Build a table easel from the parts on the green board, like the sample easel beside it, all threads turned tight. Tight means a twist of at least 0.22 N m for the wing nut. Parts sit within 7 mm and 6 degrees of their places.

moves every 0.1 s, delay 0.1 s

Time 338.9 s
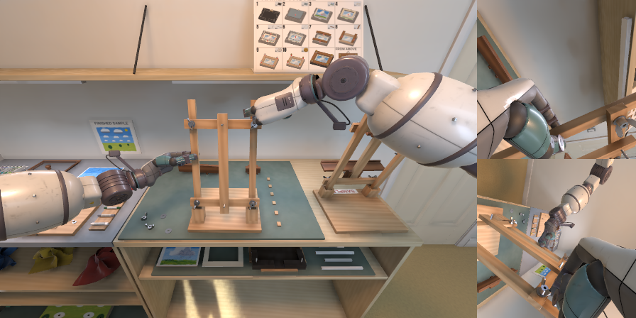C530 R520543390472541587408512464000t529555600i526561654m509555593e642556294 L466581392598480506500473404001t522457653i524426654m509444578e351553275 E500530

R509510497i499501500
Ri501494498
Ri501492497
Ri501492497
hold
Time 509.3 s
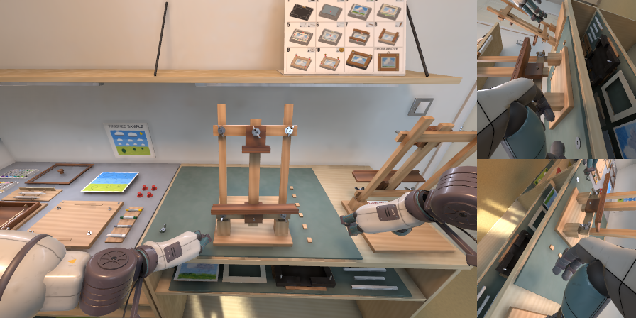C530 R601609342543578545410530533078t521509653i534607655m509607654e675565227 L465631343486572568409518462023t524472633i525411635m508446593e347549268 E500530

L486496512487489492500t500499500e500488498
L489497511487488492500t500499500i500501500e501486502
L491497511487488492500t500494499i501505499m501500498
L494498510486489492500t500498500i500501500m501500500
L497500510486489492500t500497499i500503499m500500499
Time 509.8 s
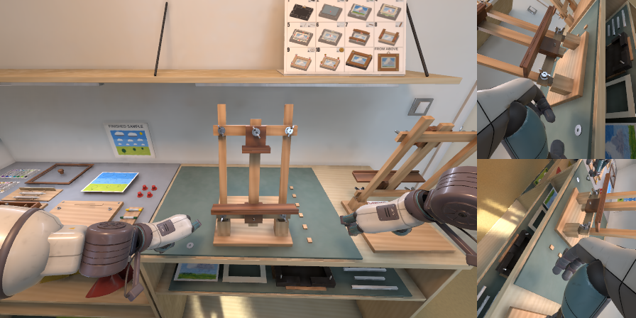C530 R601609342543578545410530533078t521509653i534607655m509607654e675565227 L458630348487590542424518438018t524469633i526416635m509446592e347541267 E500530

L500502508486489492500t500501501i500498501m500500501
L503503508486489493500
L506506507486489493500
L508509505486490493500e512493518
L508512504487491494500e512494518
